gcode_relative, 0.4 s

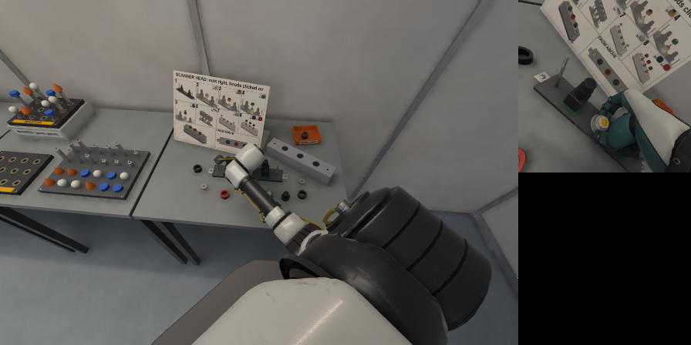R 481 -369 853, 0 -1 -100, 80 -60 1, 25, tips 15 25 124, 24 66 125, 7 65 125, -10 43 56, -22 42 51. Base. Head -41 53. Camera 47 -53 1539, 45 -40 -80, -66 -75 0

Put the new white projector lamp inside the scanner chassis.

G91 G1 X0.0 Y0.0 Z0.0 A0.0 B0.0 C0.0 S42.5
M100 (thumb) -0.2 -14.5 1.2
M100 (index) 0.2 11.6 1.1
M100 (middle) -0.1 13.9 0.6
M100 (ring) 0.2 -1.3 4.4
M100 (little) -0.5 -0.8 3.8
